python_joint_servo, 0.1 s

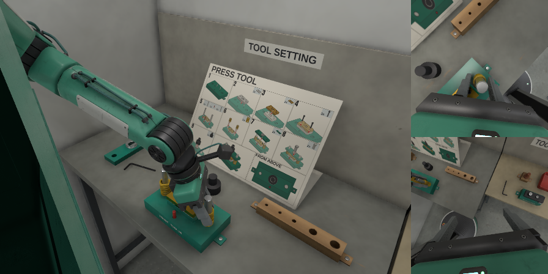R joints 25 36 -31 135 -130 101 12, 453 -154 299, 29 31 -91, 73 -69 0, 110. L joints 22 62 -69 123 33 -54 -155, 387 242 68, 27 -24 -93, -66 -75 0, 39. Torso joints 862. Base. Camera 150 -91 555, 47 68 -56, 82 -57 0
right.servo_j([0.437, 0.630, -0.534, 2.361, -2.267, 1.770, 0.201])
right.gripper.move(0.110)
left.servo_j([0.391, 1.080, -1.209, 2.143, 0.579, -0.938, -2.698])
left.gripper.move(0.039)
torso.move(0.862)
base.move(0.000, 0.000, 0.000)

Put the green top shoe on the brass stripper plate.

left.servo_j([0.421, 1.118, -1.189, 2.215, 0.622, -0.994, -2.674])
